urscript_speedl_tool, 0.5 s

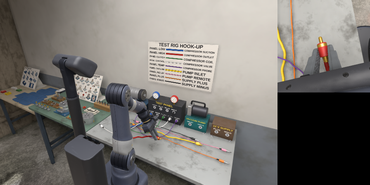R 95 718 882, 45 87 -22, -43 0 -90, 19. Base. Camera 1643, -1 41 91, 100 3 0

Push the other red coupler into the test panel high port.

speedl(in_tool([-0.052, -0.135, -0.062, 0.35, -0.01, -0.59]), a=5)
rq_move(255)
set_base([0.000, 0.000, 0.000])
